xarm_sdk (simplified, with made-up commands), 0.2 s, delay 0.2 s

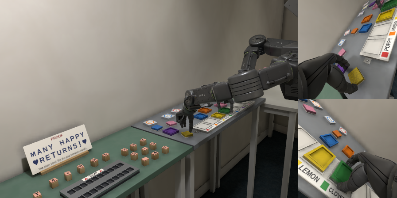R 435 -5 35, 0 -1 -100, 100 -1 0, 53, tips 13 8 105, 20 73 105, 5 73 105, -8 36 47, -18 35 43. L 449 356 43, 0 0 -100, -89 46 0, 51, tips 13 -7 104, 20 -72 106, 6 -71 105, -8 -34 56, -18 -33 51. Base. Camera -230 1364 555, 64 -71 -29, -75 -66 -5
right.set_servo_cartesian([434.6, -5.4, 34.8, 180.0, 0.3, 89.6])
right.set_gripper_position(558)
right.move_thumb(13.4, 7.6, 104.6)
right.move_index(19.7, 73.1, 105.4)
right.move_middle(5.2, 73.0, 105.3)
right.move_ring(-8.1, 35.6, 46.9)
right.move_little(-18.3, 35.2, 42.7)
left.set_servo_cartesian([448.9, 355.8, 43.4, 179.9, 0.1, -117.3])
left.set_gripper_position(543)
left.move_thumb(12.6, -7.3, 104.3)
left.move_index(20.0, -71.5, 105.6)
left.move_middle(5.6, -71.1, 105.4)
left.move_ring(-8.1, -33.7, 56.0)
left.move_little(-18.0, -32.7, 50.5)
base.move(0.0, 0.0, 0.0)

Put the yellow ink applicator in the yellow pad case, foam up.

right.set_servo_cartesian([435.6, -6.1, 34.8, 180.0, 0.3, 89.6])
right.set_gripper_position(404)
right.move_thumb(14.7, 27.4, 102.5)
right.move_index(19.0, 63.3, 105.2)
right.move_middle(5.1, 63.3, 104.1)
right.move_ring(-8.2, 34.8, 47.5)
right.move_little(-18.1, 35.3, 42.6)
left.set_servo_cartesian([449.1, 354.0, 43.5, 179.9, 0.1, -117.3])
left.set_gripper_position(550)
left.move_thumb(12.8, -6.5, 104.3)
left.move_index(20.1, -71.4, 105.7)
left.move_ring(-8.1, -34.5, 55.4)
left.move_little(-17.7, -32.7, 50.9)
base.move(0.1, 0.0, 0.0)
